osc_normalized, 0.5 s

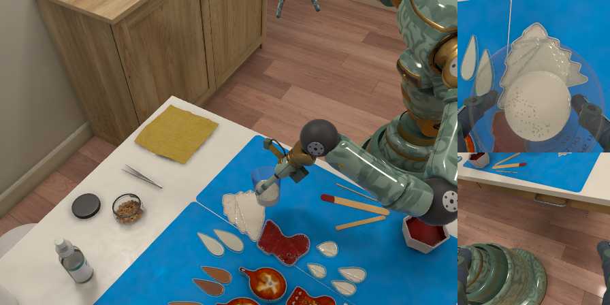R 351 -161 215, 2 79 -61, 96 -18 -20, 83, tips 0 -50 96, 0 49 97. L 494 276 94, 50 -8 -86, -64 -70 -30, 48, tips 0 31 96, 0 -28 97. Camera 591 760 785, -3 -64 -76, -99 10 -4

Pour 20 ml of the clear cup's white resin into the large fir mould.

[0.000, 0.000, 0.000, 0.000, 0.000, 0.000, -1.00, 0.000, 0.000, 0.000, 0.000, 0.000, 0.000, 0.189, 0.165, -0.098, 0.502, 0.051, -0.002, 0.20, 0.000, 0.000, 0.000, 0.000, 0.000, 0.000]
